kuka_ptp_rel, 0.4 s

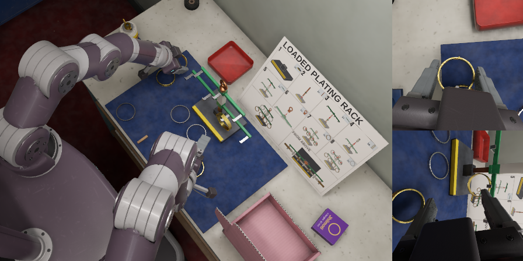R joints -31 59 54 82 4 -71 -87, 427 19 108, 74 38 -56, 51 22 83, 80. L joints 16 61 63 27 100 5 -130, 576 321 65, 51 6 -86, -22 -96 -20, 64. Torso joints 891. Base. Camera 165 -273 1387, 21 26 -94, 78 -62 1

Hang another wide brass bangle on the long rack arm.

R: PTP_REL {A1 -1.06, A2 -1.39, A3 -0.68, A4 1.54, A5 2.24, A6 5.29, A7 14.73}
L: PTP_REL {A1 -0.76, A2 -0.74, A3 -6.54, A4 10.59, A5 -8.92, A6 -6.65, A7 -4.95}
L: GRIP(52.0)
